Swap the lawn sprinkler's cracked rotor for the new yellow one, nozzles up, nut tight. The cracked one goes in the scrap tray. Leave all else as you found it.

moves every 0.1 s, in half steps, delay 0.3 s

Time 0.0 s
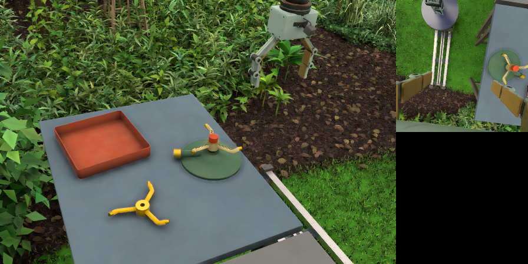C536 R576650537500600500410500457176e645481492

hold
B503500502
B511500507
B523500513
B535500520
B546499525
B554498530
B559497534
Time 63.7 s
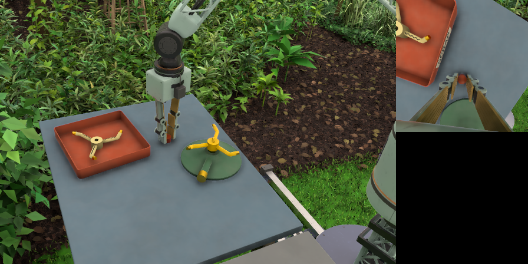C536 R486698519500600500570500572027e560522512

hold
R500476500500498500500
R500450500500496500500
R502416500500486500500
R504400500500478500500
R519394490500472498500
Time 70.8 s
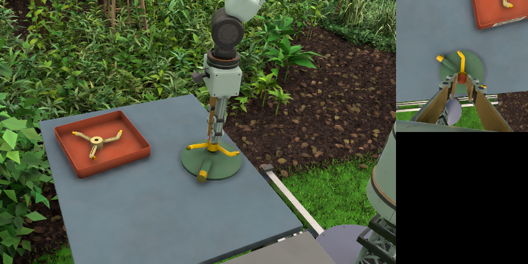C536 R524678497500600499479501598027e584492499

hold
hold
R500500500500482502500
R500500500500450502500
R500500500500424500500
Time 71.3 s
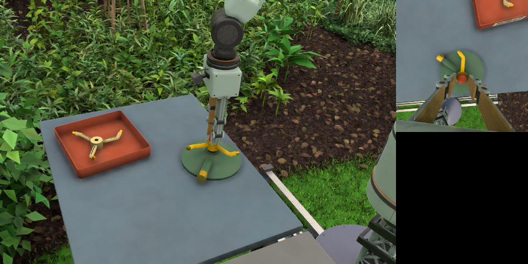C536 R524678497500600500479500598039e584492499

R500500500500416500500
R500500500500416500500
R500498500500416500500
R498500500502416500500
R500500500502416500500
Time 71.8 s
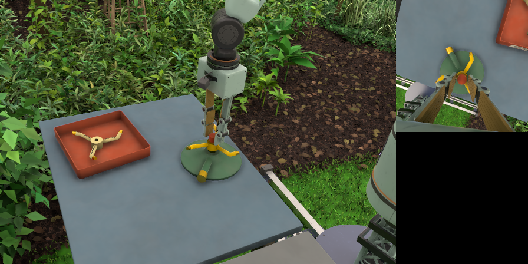C536 R524678497500600499432500573039e584492499

R500500500500416500500
R500500500500416500500
R500500500500416500500
R500500500500416500500
R500498500500416500500
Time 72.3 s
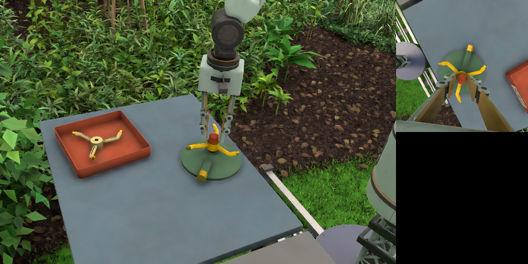C536 R524678497500600500400500504039e584492498

R498500500500416500500
R500500500500416500500
R500500500500416500500
R500500500500416500500
R500500500500416500500
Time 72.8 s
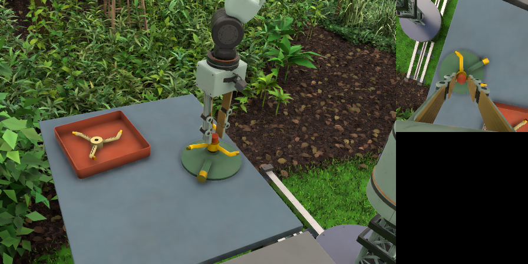C536 R524678497500600500421500439039e584492499

R500500500500416500500
R500500500502418500500
R498500500502418500500
R498500500500416500500
R500500500500416500500
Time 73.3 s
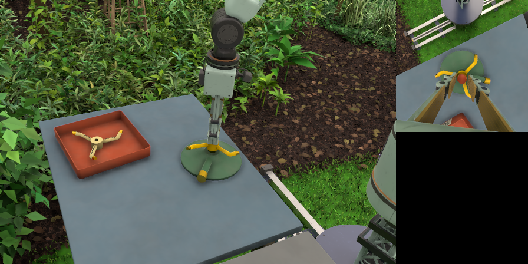C536 R524678497500600500493500400039e584492499

R500500500500416500500
R500500500500416500500
R500500502500416500500
R500500500500416500500
R500500500500416500500
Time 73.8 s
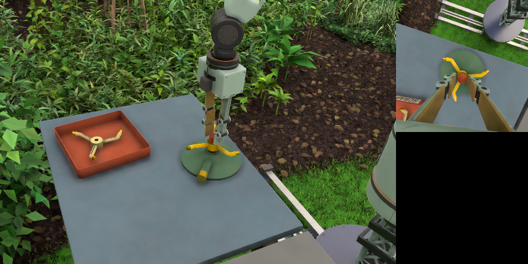C536 R523678497500600500565500424039e584492498

R500500500500416500500
R500500500500418500500
R500500500500444500500
R500500500500478500500
hold
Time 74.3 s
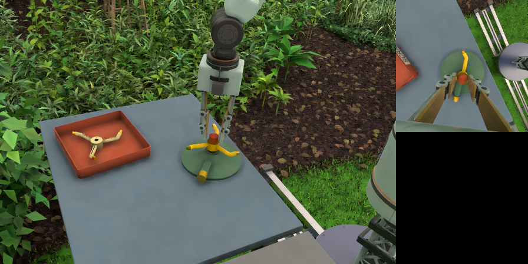C536 R524678498500600500600500491039e584492499

R500500500500500500460
hold
hold
hold
hold
hold
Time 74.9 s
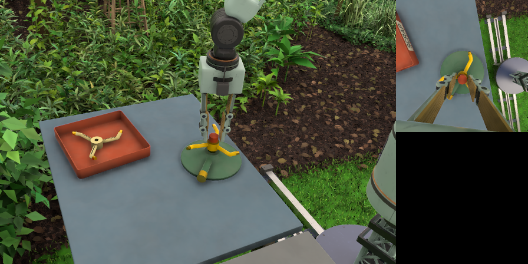C536 R524678498500600500600500509038e584492499

hold
hold
R496498500500504502500
R496498500500528502500
R496498500500560500500
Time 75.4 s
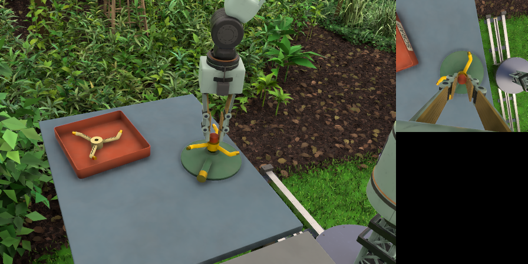C536 R524678498500600500600500508027e584492499

R496498500500580500500
R496498500500586502500
R496500500500586500500
R496500500500586502500
R496500500500586502500
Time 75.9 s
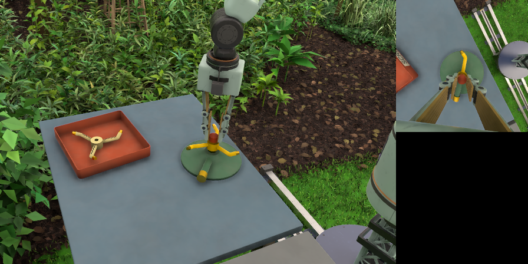C536 R524678498500600500596500473027e584492499

R496500500500586500500
R496500500500586500500
R496500500502586500500
R496500500500584500500
R496500500500584500500
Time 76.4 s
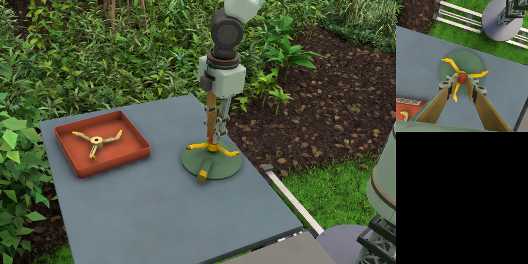C536 R524678498500600500550500413027e584492499

R496500500502586500500
R496500500500586500500
R496500500500586500500
R496500500500586500500
R496500500500584500500
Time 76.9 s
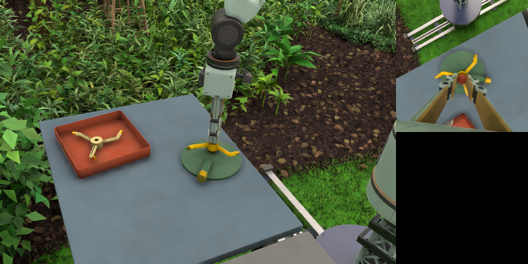C536 R524678497500600500475500403027e584492498

R496500500500584500500
R496500500500586500500
R496500500500586500500
R496500500500586500500
R496500500500586500500
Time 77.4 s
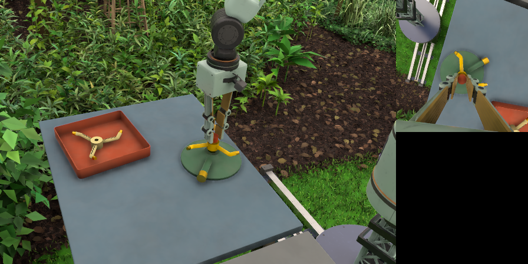C536 R524678497500600500419500441027e584492498

R496500500500584500500
R498500500500586500500
R498500500500586500500
R498500500500586500500
R498500500498584500500
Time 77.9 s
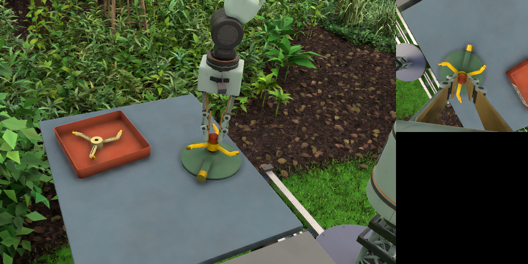C536 R524678498500600500402500522027e584492499

R498500500500586500500
R498500500500586500500
R498500500498578500500
R498500500500546500500
R498500500500516500500
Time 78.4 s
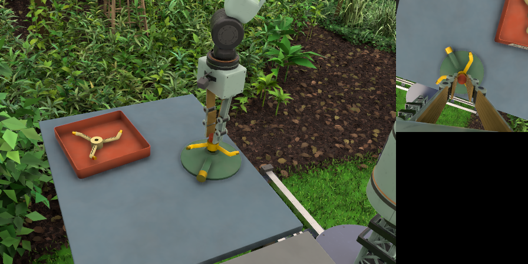C536 R524678498500600500446500584027e584492498

hold
hold
R498500498500500500511
hold
hold
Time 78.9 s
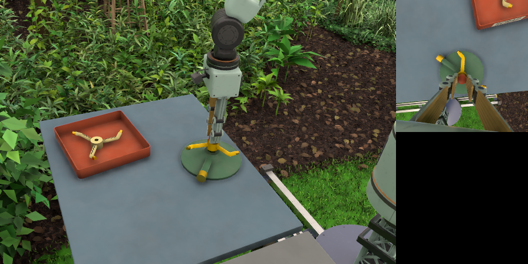C536 R524678498500600500480500598027e584492498

R500500500
R502500500498492500500
R500500500500462500500
R500498500500432500500
R500500500500418500500
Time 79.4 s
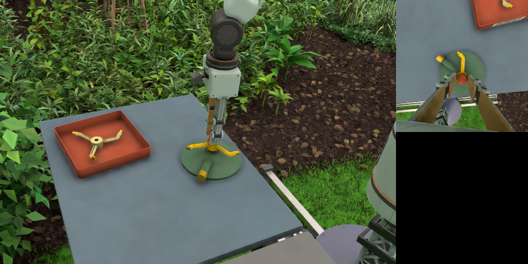C536 R523678497500600500480500598039e584492498

R500500502500416500500
R500500500500414500500
R500500500500416500500
R500500500500416500500
R500500500500416500500
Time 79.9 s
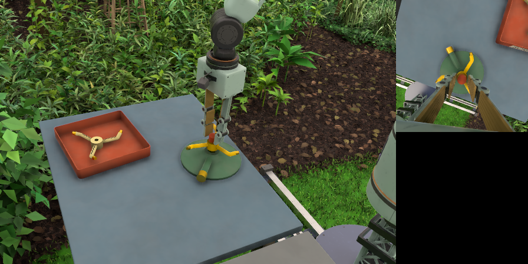C536 R523678498500600500436500577039e584492499

R500500500500416500500
R500500500500416500500
R500500500500416500500
R500500500500416500500
R500500500500418500500
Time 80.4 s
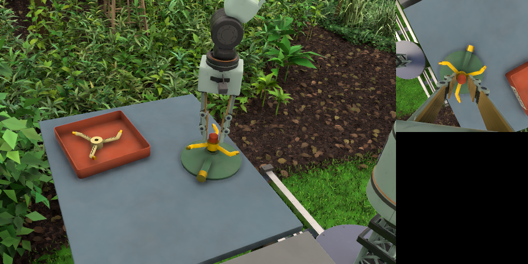C536 R523678498500600500400500503039e584492498

R500500500500416500500
R500500500500416500500
R500500500500416500500
R500500500500416500500
R500500500500416500500
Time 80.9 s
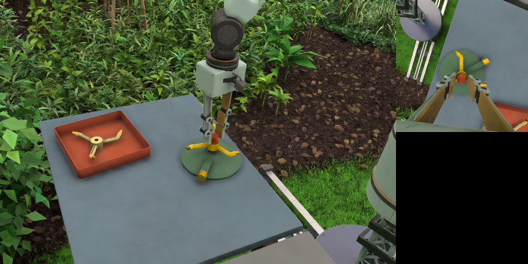C536 R523678498500600500426500432038e584492499

R500500500500416500500
R500500500500416500500
R500500500500416500500
R500500500502416500500
R500500500502416500500
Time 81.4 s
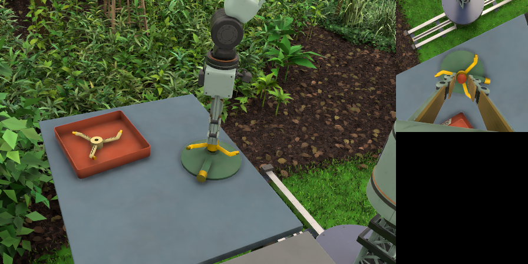C536 R523678497500600500495500400039e584492499

R500500500500416500500
R500500500500418500500
R500500500500418500500
R500500500500416500500
R500500502500416500500
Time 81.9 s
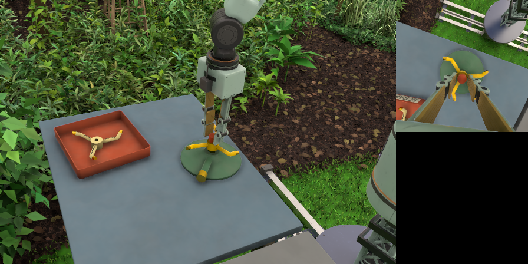C536 R523678497500600500566500425039e584492498

R500500500500416500500
R500500500500432500500
R500500500500464500500
R500500500
hold
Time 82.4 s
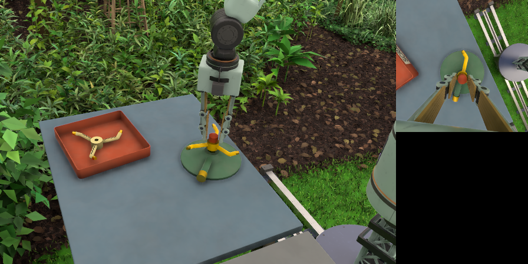C536 R523678498500600500600500492038e584492498

R500500500500500500461
R500500500500500500500
hold
hold
hold
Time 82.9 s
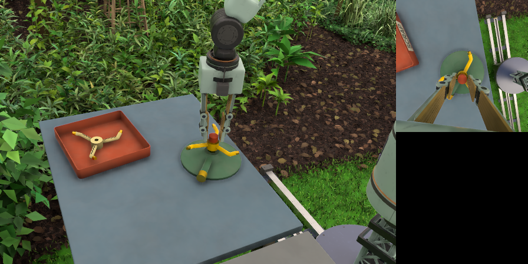C536 R523678498500600500600500508039e584492498

hold
hold
hold
R498500500500516500500
R498500500500548500500
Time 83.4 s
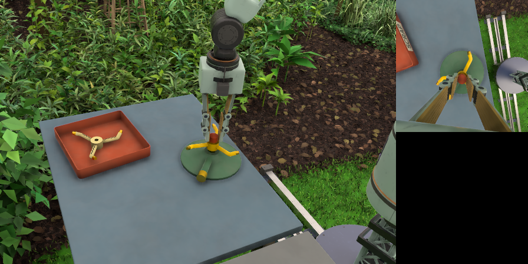C536 R524678498500600500600500508028e584492498

R498500500500574500500
R498500500500584500500
R498500500500586500500
R498500500500586500500
R498500500500584500500
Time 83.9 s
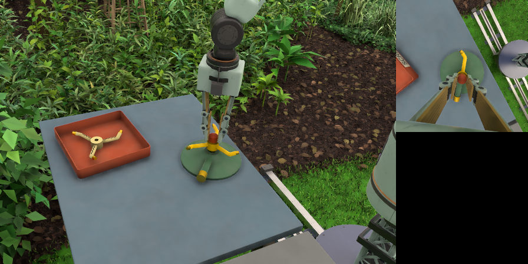C536 R524678498500600500598500478028e584492498

R498500500500584500500
R498500500500586500500
R498500500500584500500
R498500500500584500500
R498500500500584500500
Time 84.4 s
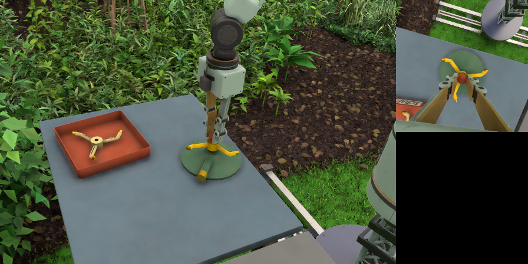C536 R524678498500600500548500412028e584492498

R498500498500586500500
R500500498500584500500
R500500498500584500500
R498500500500584500500
R498500500500584500500
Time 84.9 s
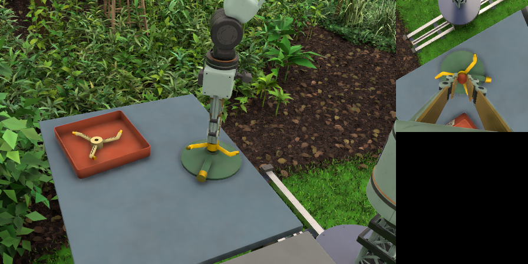C536 R524678498500600500473500404028e584492499

R498500498500584500500
R498500498500586500500
R498500498500586500500
R498500498500584500500
R498500498500584500500
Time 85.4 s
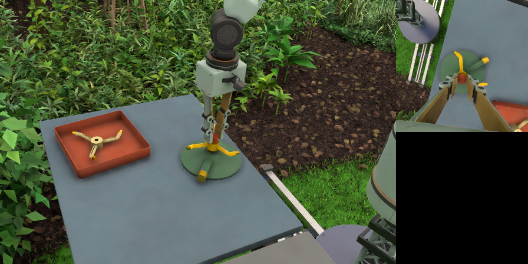C536 R524678498500600500414500450028e584492499

R498500498500584500500
R498500498500584500500
R498500498500584500500
R498500498500584500500
R498500498500584500500
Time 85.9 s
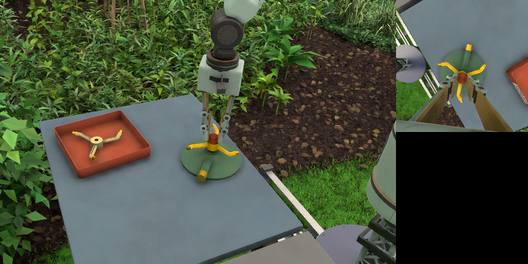C536 R524678498500600500403500524028e584492499

R498500498500586500500
R498500498500584500500
R498500498500582500500
R498500498500560500500
R498500498500528500500
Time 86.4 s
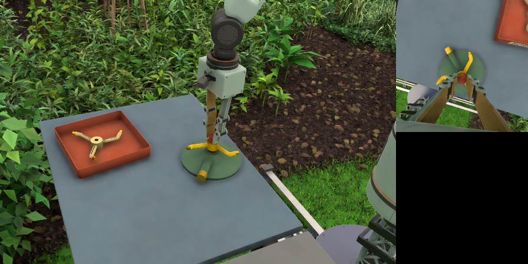C536 R524679498500600500448500585028e584492499

hold
hold
R498500498500500500511
hold
hold
hold
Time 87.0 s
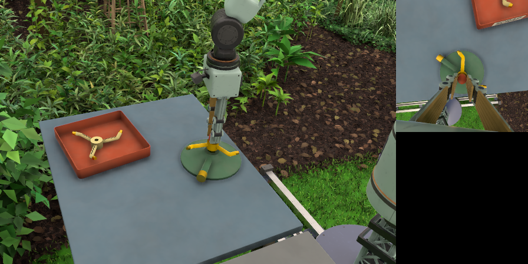C536 R524679498500600500480500598028e584492499

R500500500500488500500
R500500500500458500500
R500500500500432500500
R500500500500420500500
R500500500500418500500
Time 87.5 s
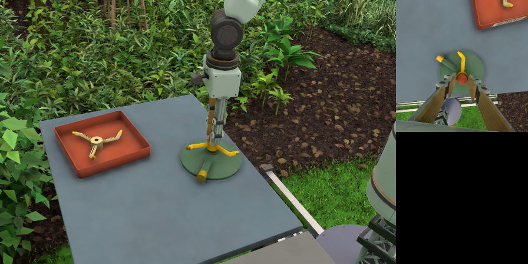C536 R523679497500600500477500597039e584492498

R500500500500416500500
R500500500500418500500
R500498500500418500500
R500498500500418500500
R500500500500418500500
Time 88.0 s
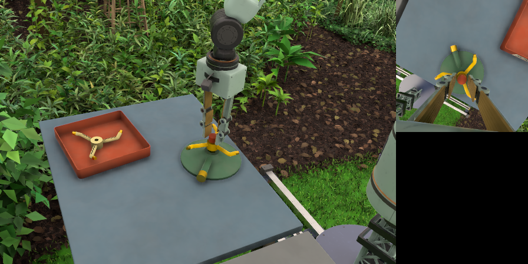C536 R523679497500600500420500560039e584492498

R500500500500418500500
R500500500500418500500
R500500502500418500500
R500500502500418500500
R500500500500416500500
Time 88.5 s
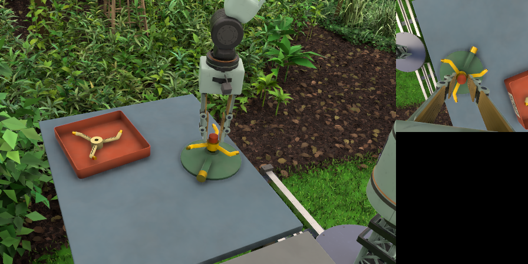C536 R523678497500600500401500489039e584492498

R500498500500416500500
R500500500500414500500
R500500500500414500500
R500500500500416500500
R500500500502416500500
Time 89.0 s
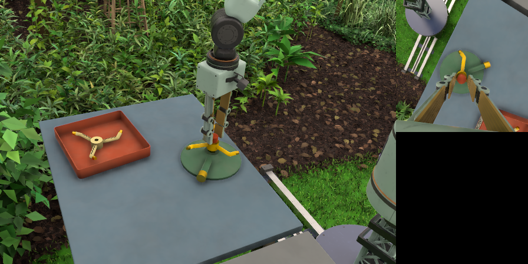C536 R523678498500600500436500423039e584492499

R500500500502416500500
R500500498500418500500
R500500500500418500500
R500498500500418500500
R500498500500418500500
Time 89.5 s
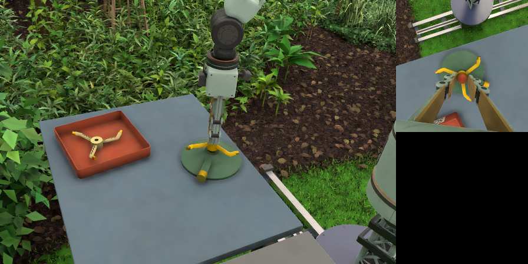C536 R523678498500600500508500400039e584492498

R500500500500418500500
R500500500500418500500
R500500500500418500500
R500498500500418500500
R500500500500418500500
